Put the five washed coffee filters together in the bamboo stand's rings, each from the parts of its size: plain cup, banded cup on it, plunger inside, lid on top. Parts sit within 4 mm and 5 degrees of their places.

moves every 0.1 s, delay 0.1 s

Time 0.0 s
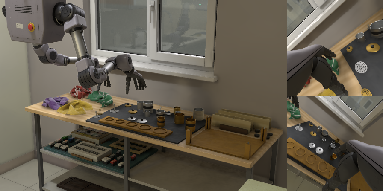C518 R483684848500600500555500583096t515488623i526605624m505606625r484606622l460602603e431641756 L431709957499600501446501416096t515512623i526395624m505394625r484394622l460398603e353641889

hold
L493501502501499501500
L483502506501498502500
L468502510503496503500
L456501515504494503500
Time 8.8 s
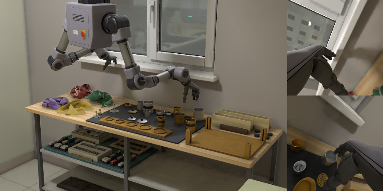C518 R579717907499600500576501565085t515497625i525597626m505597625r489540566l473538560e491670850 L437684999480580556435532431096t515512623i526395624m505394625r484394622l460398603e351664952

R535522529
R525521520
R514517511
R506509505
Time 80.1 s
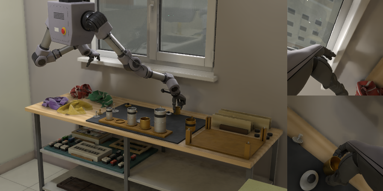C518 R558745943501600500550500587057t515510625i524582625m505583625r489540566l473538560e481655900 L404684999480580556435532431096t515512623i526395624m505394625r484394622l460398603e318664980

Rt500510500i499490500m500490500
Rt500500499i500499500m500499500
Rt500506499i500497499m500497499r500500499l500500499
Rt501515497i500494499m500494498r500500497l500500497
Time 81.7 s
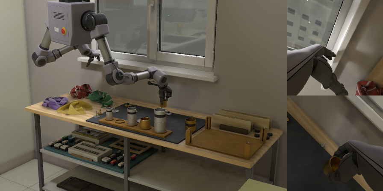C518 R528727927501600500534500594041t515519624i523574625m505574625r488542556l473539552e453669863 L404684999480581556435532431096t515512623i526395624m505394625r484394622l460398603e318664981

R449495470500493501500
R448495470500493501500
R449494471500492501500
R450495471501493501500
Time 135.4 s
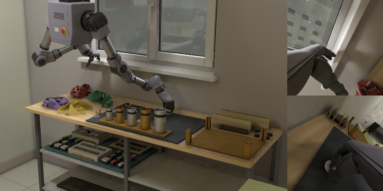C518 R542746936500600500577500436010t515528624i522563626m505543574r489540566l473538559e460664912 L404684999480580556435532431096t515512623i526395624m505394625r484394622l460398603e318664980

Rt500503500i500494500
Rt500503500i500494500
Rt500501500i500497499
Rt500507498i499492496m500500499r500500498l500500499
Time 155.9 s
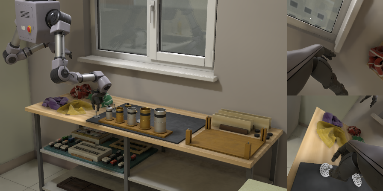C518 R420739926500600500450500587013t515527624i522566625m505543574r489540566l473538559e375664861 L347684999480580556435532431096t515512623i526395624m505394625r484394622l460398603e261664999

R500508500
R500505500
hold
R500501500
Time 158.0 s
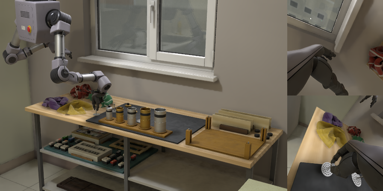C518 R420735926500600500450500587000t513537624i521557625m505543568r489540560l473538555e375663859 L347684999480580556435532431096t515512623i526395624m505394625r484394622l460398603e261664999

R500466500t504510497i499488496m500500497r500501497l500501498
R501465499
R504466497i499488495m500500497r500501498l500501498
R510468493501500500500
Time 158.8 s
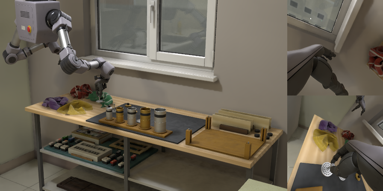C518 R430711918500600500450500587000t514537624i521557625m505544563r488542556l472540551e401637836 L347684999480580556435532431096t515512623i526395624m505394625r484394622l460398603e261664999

R537491473
R537493472
R538493472
R538492472
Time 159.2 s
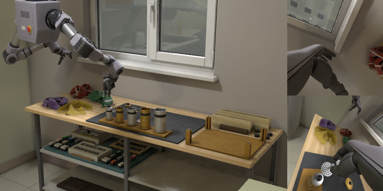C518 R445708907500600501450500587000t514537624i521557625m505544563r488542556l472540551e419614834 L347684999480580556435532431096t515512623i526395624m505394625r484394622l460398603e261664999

R537492472
R537493472
R537493471
R536493472499499500500
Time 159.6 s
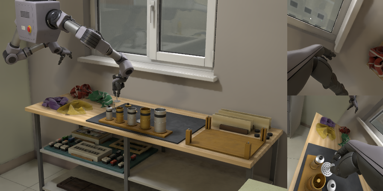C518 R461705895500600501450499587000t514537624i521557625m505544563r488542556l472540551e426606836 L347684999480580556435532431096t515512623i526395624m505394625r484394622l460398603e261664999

R536493472
R536495473
R533499475
R528505479
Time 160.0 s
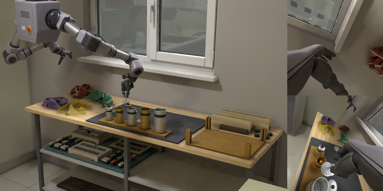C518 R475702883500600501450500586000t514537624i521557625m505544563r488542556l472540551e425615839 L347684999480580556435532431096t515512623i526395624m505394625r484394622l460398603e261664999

R521510484
R513512490
R506512495
R502508499
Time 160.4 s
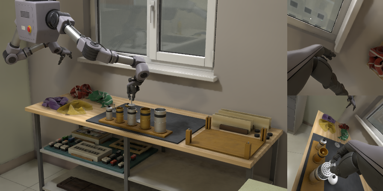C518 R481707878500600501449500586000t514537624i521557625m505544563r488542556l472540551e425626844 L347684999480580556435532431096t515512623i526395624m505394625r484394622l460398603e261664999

hold
hold
hold
R499502499
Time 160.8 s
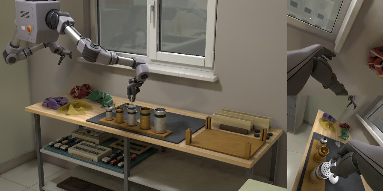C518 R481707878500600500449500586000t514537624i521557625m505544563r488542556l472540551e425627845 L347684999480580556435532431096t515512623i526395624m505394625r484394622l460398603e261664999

R499506498
R499511499
R500515500
R499518501
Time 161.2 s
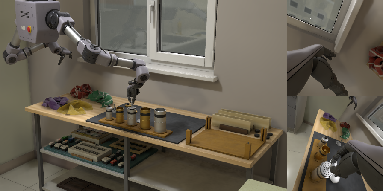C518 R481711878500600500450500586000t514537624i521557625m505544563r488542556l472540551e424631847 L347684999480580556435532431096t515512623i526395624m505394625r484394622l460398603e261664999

R500519500
R500519500
R500518500500500500500
R500514500
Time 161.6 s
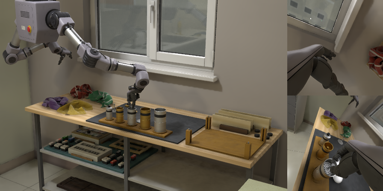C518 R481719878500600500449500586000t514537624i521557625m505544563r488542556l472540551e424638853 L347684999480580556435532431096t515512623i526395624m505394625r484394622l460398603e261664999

R500510500
R500505500
R500502500
hold
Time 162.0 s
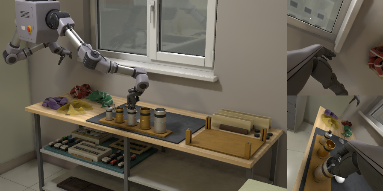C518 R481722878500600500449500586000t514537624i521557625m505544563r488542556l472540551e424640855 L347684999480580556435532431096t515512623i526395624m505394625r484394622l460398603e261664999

hold
Rt503509498i499491497r500501499
Rt501503499i500497499r500501500
Rt500500499i500501500r500499500
Rt500499500r500499501
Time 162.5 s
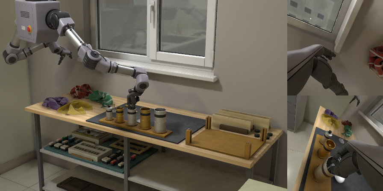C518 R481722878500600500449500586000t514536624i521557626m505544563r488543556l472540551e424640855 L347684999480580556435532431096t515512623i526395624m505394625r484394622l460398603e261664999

Ri500501500
Rt500499500
Rt500499500i500502500
Rt500498500
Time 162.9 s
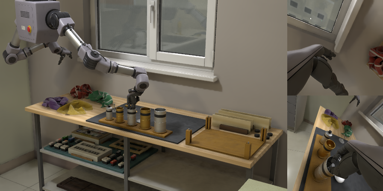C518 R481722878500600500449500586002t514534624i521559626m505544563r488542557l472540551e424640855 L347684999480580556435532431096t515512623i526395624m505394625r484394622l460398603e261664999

R500498500
R500489500500502500500t500498500i500502500
R500480502500505500500
R494479514500509500500m500499504r500499503l500499503
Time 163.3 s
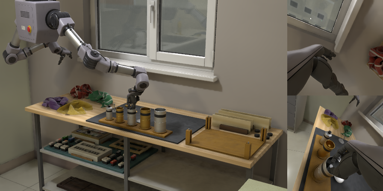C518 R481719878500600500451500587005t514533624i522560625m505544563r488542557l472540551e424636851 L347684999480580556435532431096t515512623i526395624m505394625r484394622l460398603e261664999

R487484530500514500500t501500500m500499507r500499505l500499504
R479495544501517500500m500499507r500499506l500499505
R477504551501519500500m500500506r500499505l500499505
R476509553501520500500m500500504r500499504
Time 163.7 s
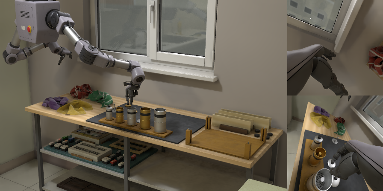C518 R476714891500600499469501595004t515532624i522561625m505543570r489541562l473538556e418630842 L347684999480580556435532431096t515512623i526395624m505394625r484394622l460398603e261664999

R476510554501520500500
R477510553501520500500m500500502l500500501
R478510554501520500500r500500501
R478509553501520499500
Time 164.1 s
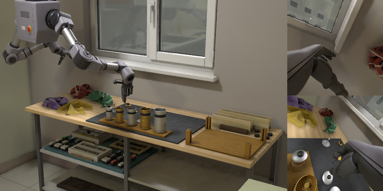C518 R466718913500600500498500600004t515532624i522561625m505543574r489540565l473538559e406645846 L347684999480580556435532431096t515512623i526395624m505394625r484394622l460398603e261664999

R478509553501519499500
R477510553500520500500
R477510553500520500500
R478511550500519499500
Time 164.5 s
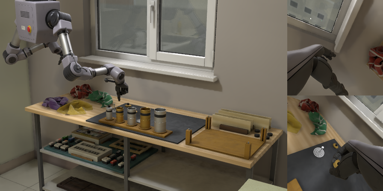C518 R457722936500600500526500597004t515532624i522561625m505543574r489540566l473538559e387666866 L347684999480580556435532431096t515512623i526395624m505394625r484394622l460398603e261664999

R480512545499517499500
R484515536499514500500
R490514524500510500500
R496509510500505499500
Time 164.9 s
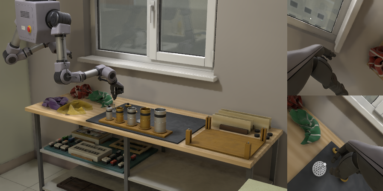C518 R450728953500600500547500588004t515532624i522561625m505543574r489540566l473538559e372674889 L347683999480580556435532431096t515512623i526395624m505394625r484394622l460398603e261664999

hold
hold
R500500500500500500500
R500501499t500497500i500502500
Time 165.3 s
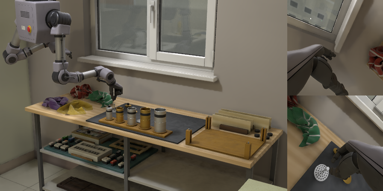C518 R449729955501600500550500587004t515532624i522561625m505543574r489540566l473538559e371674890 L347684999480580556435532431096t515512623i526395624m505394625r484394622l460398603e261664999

R500505499t500494500i500506500
R500509499
R500511500500500501500
R500511500
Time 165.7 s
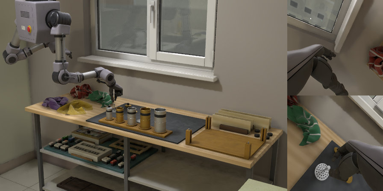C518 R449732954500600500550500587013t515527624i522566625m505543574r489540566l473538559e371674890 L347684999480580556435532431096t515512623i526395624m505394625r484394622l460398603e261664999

R501510500
R500510499
R500510500
R500510500
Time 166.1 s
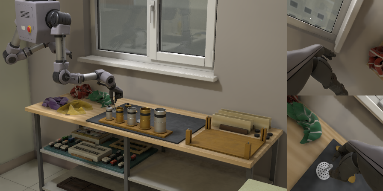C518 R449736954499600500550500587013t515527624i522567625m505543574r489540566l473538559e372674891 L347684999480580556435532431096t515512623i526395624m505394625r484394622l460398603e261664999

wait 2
R500500500
hold
Rt500502500i500499500
Rt500505500i499496500
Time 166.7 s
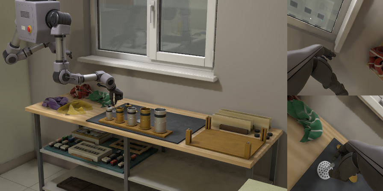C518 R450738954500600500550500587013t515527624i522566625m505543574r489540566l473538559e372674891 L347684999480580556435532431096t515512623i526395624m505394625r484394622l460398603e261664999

hold
Rt500504500i499496500
Rt500504500i499495500
hold
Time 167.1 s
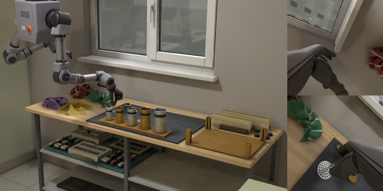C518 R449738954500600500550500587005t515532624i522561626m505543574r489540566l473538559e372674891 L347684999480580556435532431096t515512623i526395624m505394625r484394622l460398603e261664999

Rt500504500i499495500
Rt500504500i499495500
Rt500504500i500499500
Rt501503499i500496498
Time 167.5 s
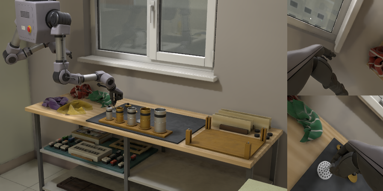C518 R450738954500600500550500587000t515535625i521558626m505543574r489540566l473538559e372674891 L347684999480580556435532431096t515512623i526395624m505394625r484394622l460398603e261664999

Rt501507497i499492496m500500498r500501498l500500498
Rt502510496i499488495m500500497r500500497
R500499500m500500497r500500497l500500497
R500496500t502510497m500500497r500500497
R500491500499501500500m500500497r500500497l500500498
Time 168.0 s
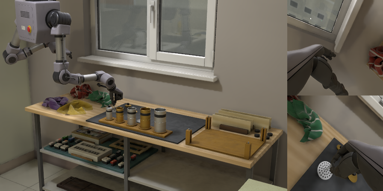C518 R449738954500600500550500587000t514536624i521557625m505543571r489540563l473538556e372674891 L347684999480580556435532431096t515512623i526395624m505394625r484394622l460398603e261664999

R500483500499503500500m500500497r500500497l500500498
R500477500500506500500
R503472496500509500500m500500497r500501497l500501498
R507469491500512500500
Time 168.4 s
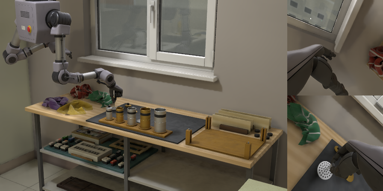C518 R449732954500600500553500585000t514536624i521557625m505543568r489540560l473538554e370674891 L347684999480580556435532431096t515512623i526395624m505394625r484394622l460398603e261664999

R513470483500513500500m500500497r500501497l500501498
R517475476500514500500
R522480469500515500500m500501498r500501499l500501498
R525484465500516500500
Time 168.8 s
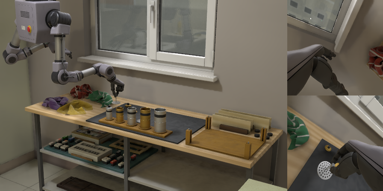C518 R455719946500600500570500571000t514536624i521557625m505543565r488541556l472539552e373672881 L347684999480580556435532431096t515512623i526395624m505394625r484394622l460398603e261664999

R527487463499516500500
R526489464499516500500i499490497m500501499r500501499
R527489463500517500500
R527489462500517500500
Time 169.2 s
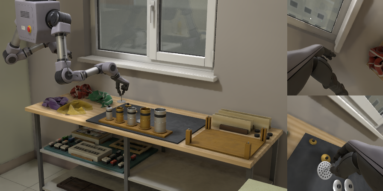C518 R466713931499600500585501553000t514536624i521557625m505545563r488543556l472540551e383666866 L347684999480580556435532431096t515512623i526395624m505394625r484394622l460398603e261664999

R528489462500516500500
R527490463500516500500
R527489462500517499500
R527489463499516499500
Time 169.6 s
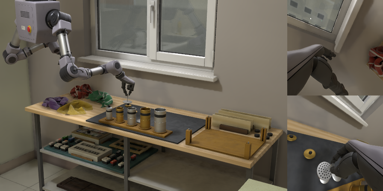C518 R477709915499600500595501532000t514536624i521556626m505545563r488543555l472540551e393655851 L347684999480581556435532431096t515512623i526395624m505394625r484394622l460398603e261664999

R527489463499516500500
R527489463500517500500
R527489462500517500500
R527489462499517500500
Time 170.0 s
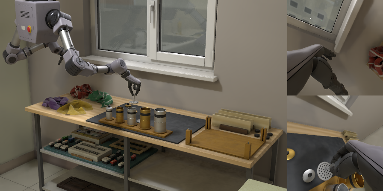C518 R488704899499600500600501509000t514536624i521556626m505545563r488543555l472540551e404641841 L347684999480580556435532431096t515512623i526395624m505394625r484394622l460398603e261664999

R527489463500516500500
R527489462500516500500
R527489462499516500500
R527489463499517500500
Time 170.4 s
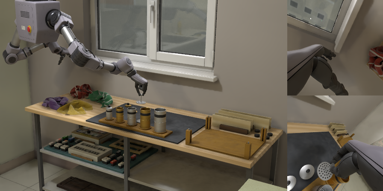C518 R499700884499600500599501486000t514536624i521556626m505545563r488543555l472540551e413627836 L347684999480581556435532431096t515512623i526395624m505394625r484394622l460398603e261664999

R527489463500517499500
R527488463500516499500
R526489463499516500500
R526489464499516500500
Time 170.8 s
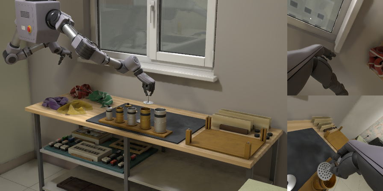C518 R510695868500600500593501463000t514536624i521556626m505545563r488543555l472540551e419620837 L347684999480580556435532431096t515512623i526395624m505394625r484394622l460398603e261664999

R526492464499516500500
R524495466499514500500
R519502472500512500500t504510497i499490496
R515507478499510499500
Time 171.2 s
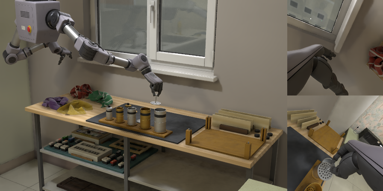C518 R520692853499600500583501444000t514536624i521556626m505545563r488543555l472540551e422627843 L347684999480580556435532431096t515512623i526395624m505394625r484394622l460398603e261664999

R509511488499508499500
R504512495499505500500
R501508499
R500503500
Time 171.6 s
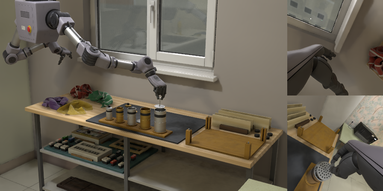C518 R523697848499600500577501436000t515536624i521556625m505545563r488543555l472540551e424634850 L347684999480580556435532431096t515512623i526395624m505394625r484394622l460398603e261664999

hold
hold
R501504501499500498500
R502507501498500497500
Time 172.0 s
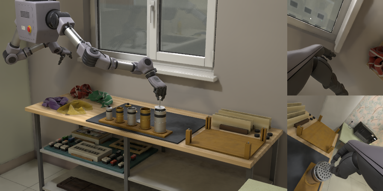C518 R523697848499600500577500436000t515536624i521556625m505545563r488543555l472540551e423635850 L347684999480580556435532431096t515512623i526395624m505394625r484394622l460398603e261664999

R501512501
R501515500499500499500
R501519500
R500520500
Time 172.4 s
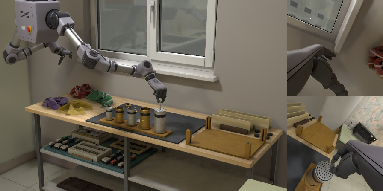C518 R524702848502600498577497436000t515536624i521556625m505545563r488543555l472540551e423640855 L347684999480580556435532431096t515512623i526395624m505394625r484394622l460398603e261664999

R500521500
R500521500
R500521501
R500519501
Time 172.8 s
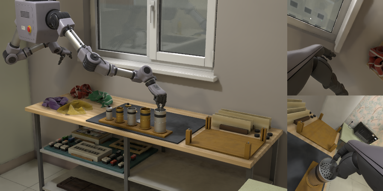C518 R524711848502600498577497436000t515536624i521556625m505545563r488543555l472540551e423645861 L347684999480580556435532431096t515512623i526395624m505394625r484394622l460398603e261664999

R499516500
R500511500
R500506499t501510497
R500502500
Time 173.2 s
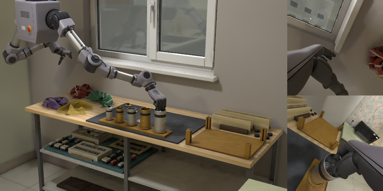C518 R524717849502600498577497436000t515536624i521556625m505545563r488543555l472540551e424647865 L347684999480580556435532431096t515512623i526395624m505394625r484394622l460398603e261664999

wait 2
Rt502508498i499493497
Rt501503499i500498499
Rt500499500i500501500
hold
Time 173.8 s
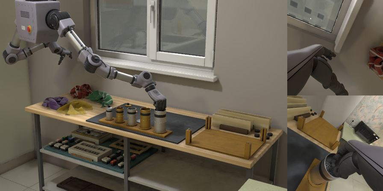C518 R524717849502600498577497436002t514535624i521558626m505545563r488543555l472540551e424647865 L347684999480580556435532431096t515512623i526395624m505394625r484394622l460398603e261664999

Rt500499500
Rt500499500i500501500
Rt500497500i500503500
hold
Ri500503500m500499502r500499502l500499502
Rt501499500m500499505r500499505l500499504
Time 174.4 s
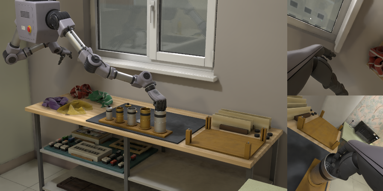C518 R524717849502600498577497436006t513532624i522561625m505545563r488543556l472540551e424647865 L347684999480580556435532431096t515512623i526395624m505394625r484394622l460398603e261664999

R501498500m500499505r500498505l500499504
R501489500500499500500
R500477500500497500500
R498466505500492500500m500500502r500500502l500499502
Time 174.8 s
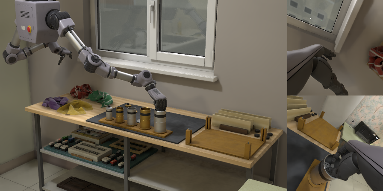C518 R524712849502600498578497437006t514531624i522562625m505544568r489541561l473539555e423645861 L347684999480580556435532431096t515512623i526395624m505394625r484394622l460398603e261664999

R494464514500488500500m500500504r500500503l500499503
R488475531500486501500m500500505r500499504l500499503
R482491545501485501500l500500502
R479504552501484501500r500500502
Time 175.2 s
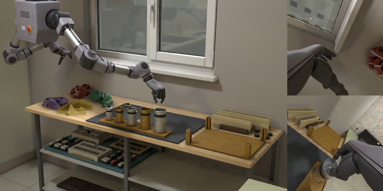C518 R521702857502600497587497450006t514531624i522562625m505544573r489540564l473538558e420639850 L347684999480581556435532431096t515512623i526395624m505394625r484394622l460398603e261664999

R478510552501483501500m500500501l500500501
R479512552500483501500r500500501
R480512552500484500500
R479513553501484500500
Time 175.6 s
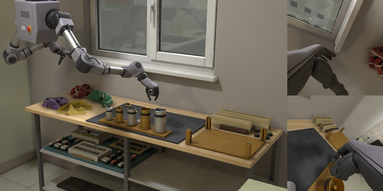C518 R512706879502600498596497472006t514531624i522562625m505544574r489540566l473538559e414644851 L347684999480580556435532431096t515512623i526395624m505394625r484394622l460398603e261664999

R479512552501484501500
R479512552500483501500
R480512552500484501500
R480512552501484500500
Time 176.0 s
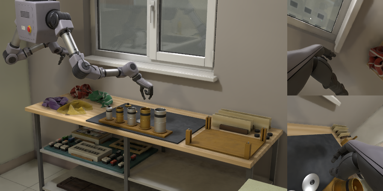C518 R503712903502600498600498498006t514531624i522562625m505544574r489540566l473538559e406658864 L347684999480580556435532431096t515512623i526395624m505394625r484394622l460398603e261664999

R479512552501484500500
R479513551500484501500
R479512552500484501500
R480512552501484501500
